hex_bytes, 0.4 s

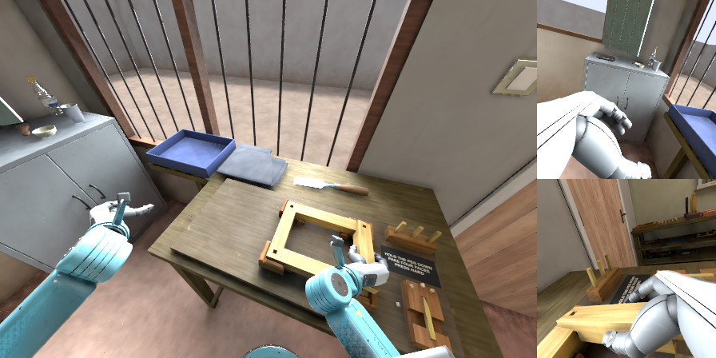R 275 508 232, 28 58 76, 94 1 -35, 33, tips 21 22 124, 20 70 125, 5 68 125. L -361 387 307, 9 57 82, 99 0 -11, 56, tips 15 -11 124, 21 -82 126, 4 -82 126. Base. Head -9 43. Camera 577, 0 68 73, 100 0 0

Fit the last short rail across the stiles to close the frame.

7A57F2841800800800D2380C8007F98008008008008008008008008008008008006A4800800800800800800800800800800800800800800
